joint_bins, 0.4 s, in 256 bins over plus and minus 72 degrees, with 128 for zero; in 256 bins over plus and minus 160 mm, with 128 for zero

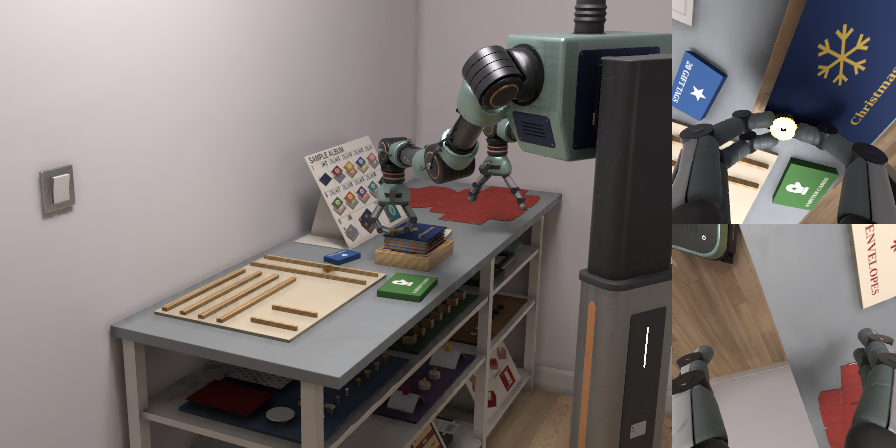R joints 45 2 50 -1 -94 -20, 638 -267 119, 0 -4 -100, 95 32 -1, 126, tips 0 -86 139, 12 85 140, -12 85 140. L joints 41 -13 48 -10 -90 61, 613 117 84, 0 1 -100, -61 -79 -1, 16, tips 0 19 129, 12 -16 131, -12 -13 130. Torso joints 816. Base. Camera -1307 1384 741, 84 -48 -26, -49 -87 0

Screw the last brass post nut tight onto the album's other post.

128 128 129 128 128 128 255 128 128 128 128 128 128 128 128 128 127 128 130 128 128 44 2 128 128 128 128 129 128 128 129 128 128 128 128 128
